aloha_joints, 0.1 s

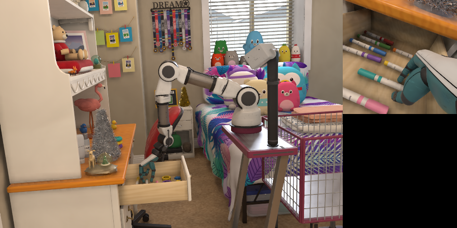R joints 3 62 -5 118 147 43 -146, 816 -77 21, 0 31 -95, 100 1 0, 14, tips 15 26 124, 15 67 125, 6 44 75, -10 40 66. Camera 750 1523 672, -5 -98 -19, -100 6 -6
[0.048, 1.087, -0.089, 2.054, 2.574, 0.751, -2.542, 0.14, 0.015, 0.026, 0.124, 0.015, 0.067, 0.125, 0.006, 0.044, 0.075, -0.010, 0.040, 0.066]

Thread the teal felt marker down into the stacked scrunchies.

[0.045, 1.101, -0.091, 2.045, 2.578, 0.757, -2.543, 0.14, 0.015, 0.026, 0.124, 0.015, 0.066, 0.125, 0.006, 0.044, 0.075, -0.010, 0.040, 0.066]
